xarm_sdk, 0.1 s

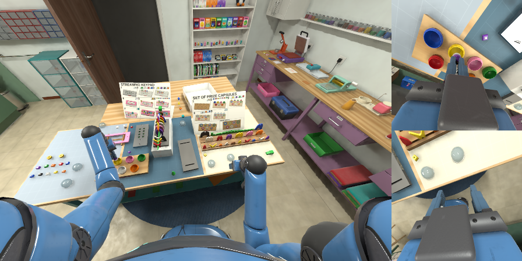R 432 -227 966, 41 0 -91, 1 -100 0, 63. L 522 509 919, 0 0 -100, 55 -84 0, 8. Base. Head 0 49. Camera 109 0 1630, 66 0 -75, 0 -100 0
right.set_servo_cartesian([431.5, -227.2, 966.3, -180.0, -24.4, 0.4])
right.set_gripper_position(568)
left.set_servo_cartesian([522.4, 509.2, 919.2, -180.0, -0.3, 33.4])
left.set_gripper_position(73)
base.move(0.0, 0.0, 0.0)
head.move(-0.1, 48.7)

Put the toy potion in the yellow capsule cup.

right.set_servo_cartesian([431.5, -227.5, 966.3, -180.0, -24.4, 0.3])
left.set_servo_cartesian([521.5, 509.3, 901.8, -179.9, -0.3, 33.4])
left.set_gripper_position(57)
base.move(0.1, 0.0, 0.0)
head.move(-0.3, 48.7)
